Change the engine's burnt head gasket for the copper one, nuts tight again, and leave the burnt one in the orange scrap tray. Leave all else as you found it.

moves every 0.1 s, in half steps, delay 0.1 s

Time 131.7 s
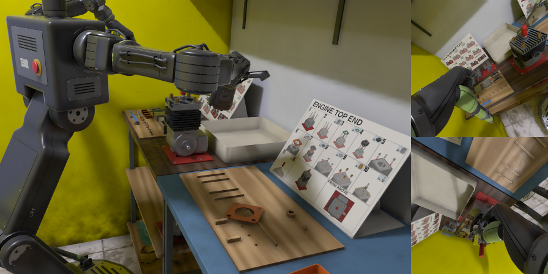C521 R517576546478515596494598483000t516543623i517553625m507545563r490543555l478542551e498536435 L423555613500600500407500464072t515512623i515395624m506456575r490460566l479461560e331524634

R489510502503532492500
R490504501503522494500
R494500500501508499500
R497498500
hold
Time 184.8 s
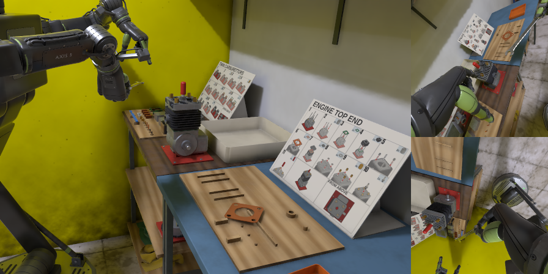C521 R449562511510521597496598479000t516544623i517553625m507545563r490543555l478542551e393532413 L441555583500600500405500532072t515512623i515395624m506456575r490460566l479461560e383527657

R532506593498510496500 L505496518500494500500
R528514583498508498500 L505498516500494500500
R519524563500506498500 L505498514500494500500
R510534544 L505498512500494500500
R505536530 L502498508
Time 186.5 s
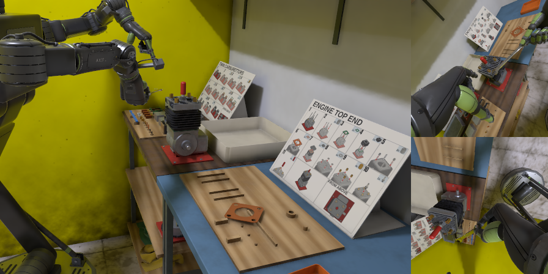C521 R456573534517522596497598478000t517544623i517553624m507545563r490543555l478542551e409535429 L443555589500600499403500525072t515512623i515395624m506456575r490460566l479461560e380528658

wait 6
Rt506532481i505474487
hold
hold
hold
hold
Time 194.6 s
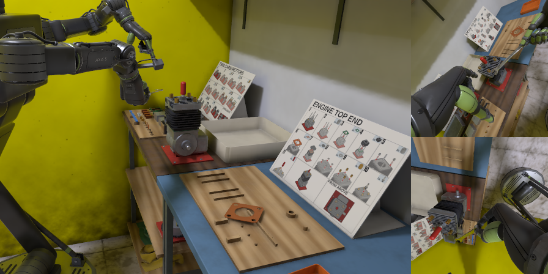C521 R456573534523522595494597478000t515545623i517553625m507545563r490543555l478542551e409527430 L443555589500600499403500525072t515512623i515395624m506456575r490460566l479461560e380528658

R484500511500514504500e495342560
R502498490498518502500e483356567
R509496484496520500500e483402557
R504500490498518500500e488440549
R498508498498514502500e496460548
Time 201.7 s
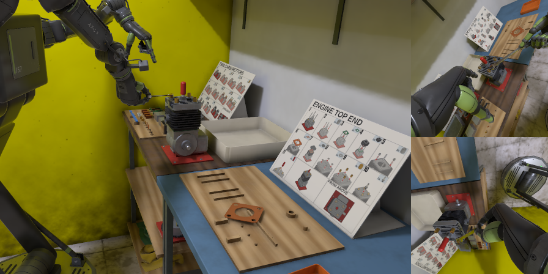C521 R457575535543527586485596478000t516544623i517553625m507545563r490543555l478542551e406491451 L443555589500600499403500525072t515512623i515395624m506456575r490460566l479461560e380528658

R502510508506500506500
R503508512504502506500
R501504514
R501500518
R501498518e507498524
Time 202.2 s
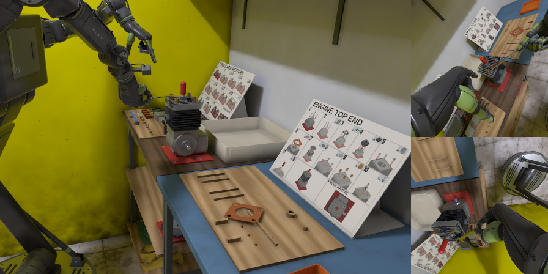C521 R458577538543526586481596481000t516545623i517553625m507545563r490543555l478542551e409494453 L443555589500600499403500525072t515512623i515395624m506456575r490460566l479461560e380528658

R501498512e505498518
hold
hold
hold
hold
R506494498498492500500
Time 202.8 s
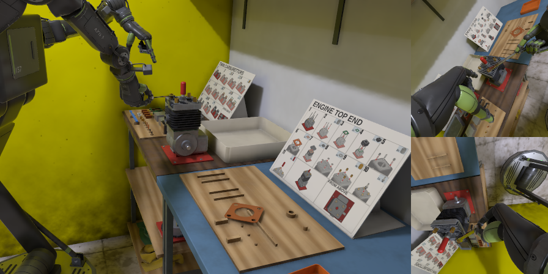C521 R458577540543526586481596480000t515545623i517553625m507545563r490543555l478542551e409494455 L443555589500600499403500525072t515512623i515395624m506456575r490460566l479461560e380528658

R516492495498482502500
R528494493500472502500
R538496490500466502500
R545496488502464500500
R548498490502462500500
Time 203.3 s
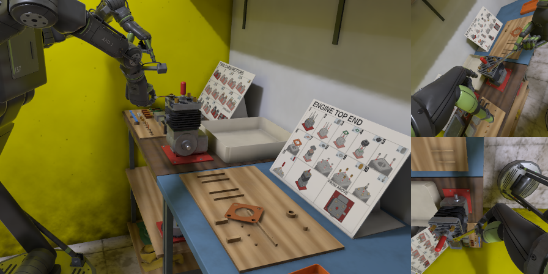C521 R463576539522528593484595475000t514545623i517554625m507545563r490543555l478542551e414512445 L443555589500600499403500525072t515512623i515395624m506456575r490460566l479461560e380528658

R546498494502462500500
R544496498502462502500
R540496500502468500500
R536498502502474498500
R534498504502476498500
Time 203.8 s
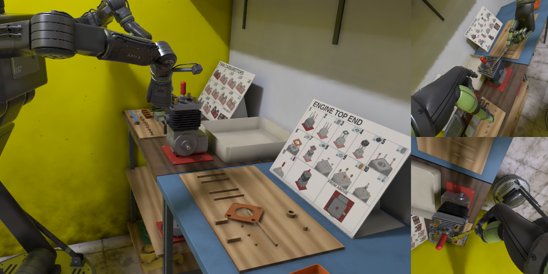C521 R474576537491528596493596472000t514545623i517553625m507545563r490543555l478542551e420525454 L443555589500600499403500525072t515512623i515395624m506456575r490460566l479461560e380528658

R532496507502478498500e519542565
R532496507500480498500e518542579
R530500509500482500500t510532481
R526498507502486500500
R512498505502490500500
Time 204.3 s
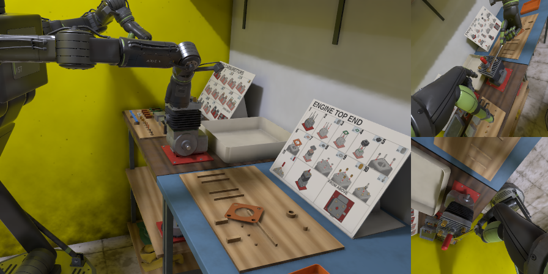C521 R484576539474528592499596471000t515545623i517553625m507545563r490543555l478542551e424534477 L443555589500600499403500525072t515512623i515395624m506456575r490460566l479461560e380528658

R496502500500498500500
R482498495500506500500
R483494487502506500500
R495492482
R507488480
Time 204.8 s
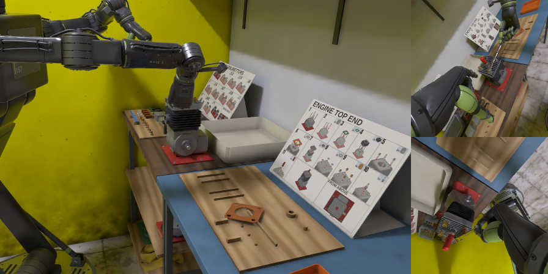C521 R484576538475527593499596472000t515544623i517553625m507545563r490543555l478542551e424534473 L443555589500600499403500525072t515512623i515395624m506456575r490460566l479461560e380528658

R507480480
R501470478500502500500
R493462478500506500500
R483462479502510500500
R477468481502512500500e491486432
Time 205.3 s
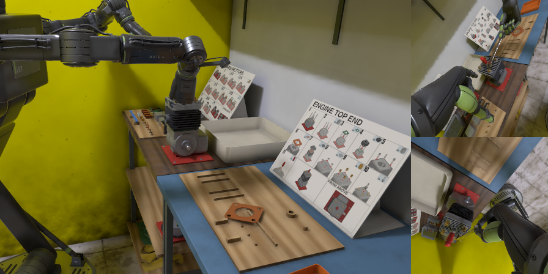C521 R486569533478528593498596471000t516544623i517553625m507545563r490543555l478542551e423530466 L443555589500600499403500525072t515512623i515395624m506456575r490460566l479461560e380528658

R483480489500508500500
R492492496500504500500
hold
R498498500
hold
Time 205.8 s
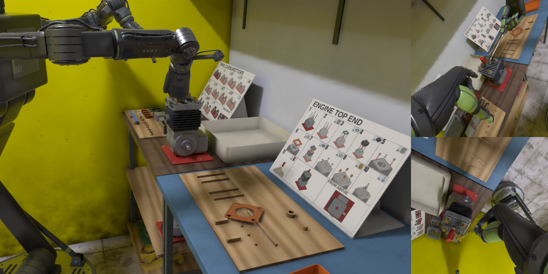C521 R483566532483528595497596471000t516544623i517553625m507545563r490543555l478542551e422529460 L443555589500600499403500525072t515512623i515395624m506456575r490460566l479461560e380528658

hold
hold
R494498496
hold
hold
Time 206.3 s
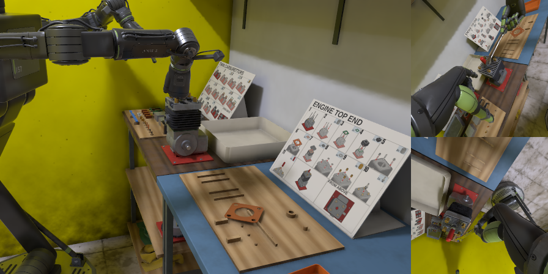C521 R483566532483527595497596472000t516544623i517553625m507545563r490543555l478542551e422529459 L443555589500600499403500525072t515512623i515395624m506456575r490460566l479461560e380528658

hold
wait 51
Rt510533480i505474487
hold
hold
hold
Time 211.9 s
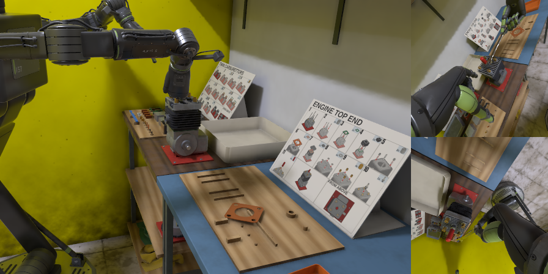C521 R483566532483527595497596472000t516544623i516553625m507545563r490543555l478542551e422529459 L443555589500600499403500525072t515512623i515395624m506456575r490460566l479461560e380528658

hold
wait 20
R485500471504510498500
R473504441508522498500t508533480
R464508418512528497500
R456510410512532499500
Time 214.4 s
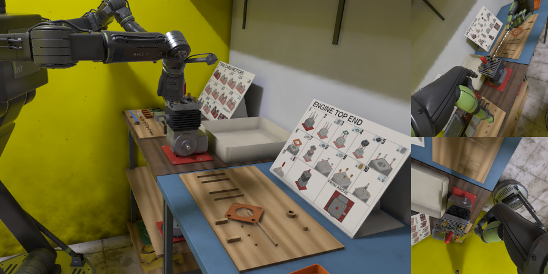C521 R479567522496523597495597477000t516544623i516553625m507545563r490543555l478542551e416530441 L443555589500600499403500525072t515512623i515395624m506456575r490460566l479461560e380528658

R454512410512534499500e429508387
R456518414512532497500e421508400
R460530420512530497500
R465544426510528500500
R471562439508522500500
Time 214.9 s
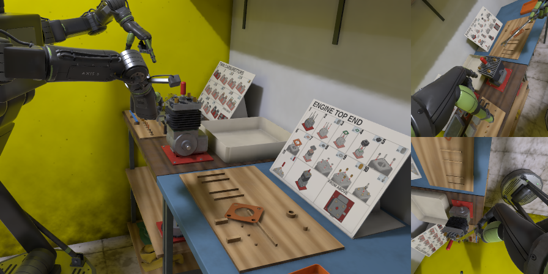C521 R470575498527512596491599490000t516544623i516553625m507545563r490543555l478542551e395534414 L443555589500600499403500525072t515512623i515395624m506456575r490460566l479461560e380528658

R476576455506518500500
R485586473504510500500
R491590486502504498500
R496592496t508530483i504477489e508538510
R498592500500502500500t508531482i505476488
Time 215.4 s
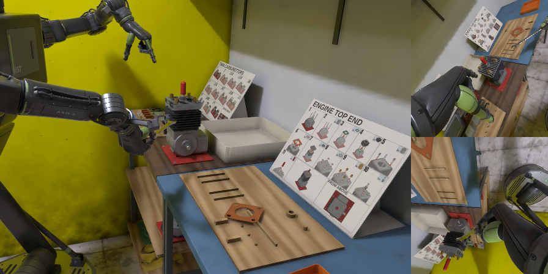C521 R467598491535509593491599494000t516544623i517553625m507545563r490543555l478542551e390545411 L443555589500600499403500525072t515512623i515395624m506456575r490460566l479461560e380528658

R498594500t508528484i504478490m500500499
R498594500t508531482i504475488
R498592500t508533481i505474487
R498588500
R498574500
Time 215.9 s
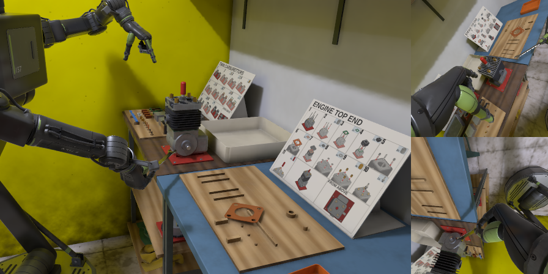C521 R468625491536509593490599495000t516544623i517553625m507545562r490543555l478542551e392560417 L443555589500600499403500525072t515512623i515395624m506456575r490460566l479461560e380528658

R498556500
R498530500
Rt507526486i503481492
R498496500t506521490i502486494l501501499
Rt507524488i503482492
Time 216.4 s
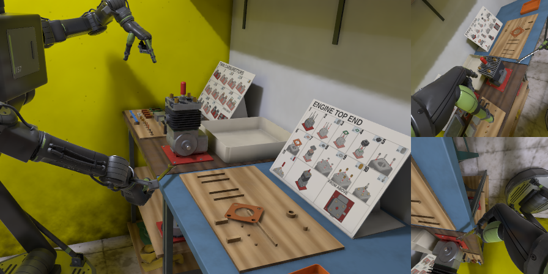C521 R468633491536509593490599495000t516544623i517554625m507545562r490543555l478542551e392565419 L443555589500600499403500525072t515512623i515395624m506456575r490460566l479461560e380528658

Rt507527486i503478490l501500500
Rt507530483i505476488
R500496500t507532481i505473487
R502496502
Rt507532481
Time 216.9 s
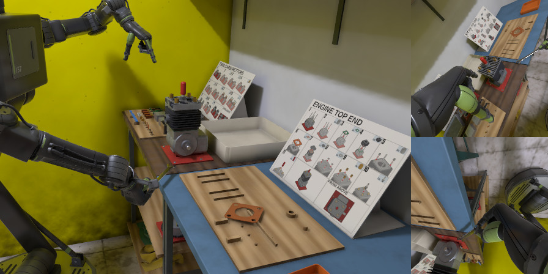C521 R468633491536509593490599494000t516544623i517553625m507545562r490543555l478542551e393565420 L443555589500600499403500525072t515512623i515395624m506456575r490460566l479461560e380528658

Ri505473486
hold
hold
hold
hold
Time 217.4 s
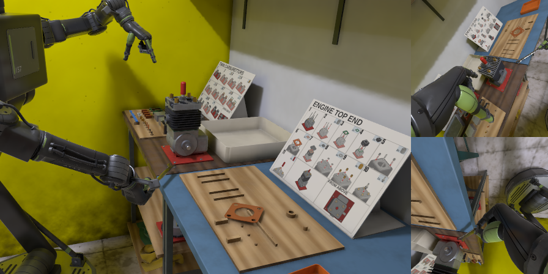C521 R468633492536509593490599494000t516544623i517553625m507545562r490543555l478542551e393565420 L443555589500600499403500525072t515512623i515395624m506456575r490460566l479461560e380528658

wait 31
Rt506532481
hold
hold
hold
hold
hold
hold
hold
hold
hold
hold
hold
hold
hold
hold
hold
hold
hold
R496512500502504496500e500506502
R494526502502510492500e496516504
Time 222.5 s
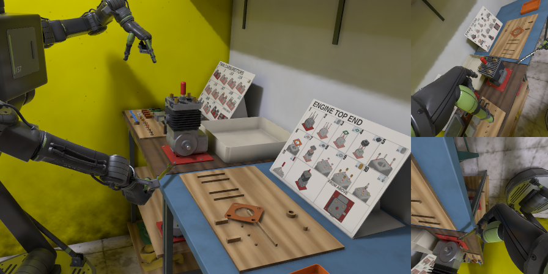C521 R468633491537508593491599495000t516544623i517553625m507545562r490543555l478542551e393565420 L443555589500600499403500525072t515512623i515395624m506456575r490460566l479461560e380528658

R494528502500508494500e492520504
R496520500500504496500
R498518498500502498500
R498514500
hold
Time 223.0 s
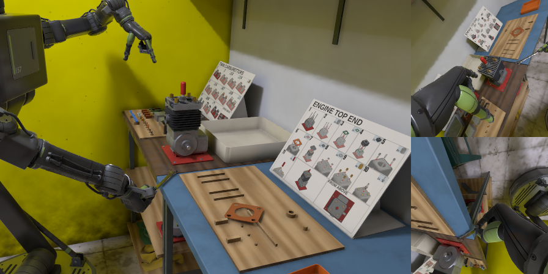C521 R468640492542507591495600495000t516544623i517553625m507545562r490543555l478542551e391570421 L443555589500600499403500525072t515512623i515395624m506456575r490460566l479461560e380528658

R498500500
hold
hold
Rt505530484i505476488
Rt502514494i502489496
Rt500499500i500501500
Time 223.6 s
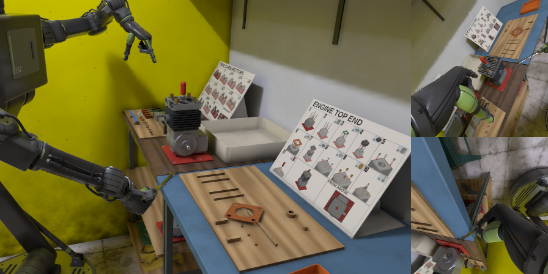C521 R468640492542507591494600495000t515544623i516553625m507545562r490543555l478542551e391570421 L443555589500600499403500525072t515512623i515395624m506456575r490460566l479461560e380528658

Rt500498500i500502500
Rt500496500i499504500
Rt500488500i499510499m500500502r500499502l500499501
Rt500485501i499511500m500499507r500498506l500498505
Rt500489501i499508500m500499505r500498504l500499504
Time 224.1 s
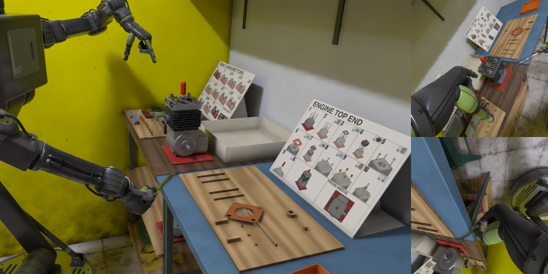C521 R468640492542507591494600495007t515533624i516564625m507545565r490542558l478541552e391570421 L443555589500600499403500525072t515512623i515395624m506456575r490460566l479461560e380528658

Rt500496501i500502501m500499507r500498506l500500504
Ri500499500m500501504r500499505l501499504
hold
Rm499500502l501499503
Rm499500502r500500502
Rl500500501
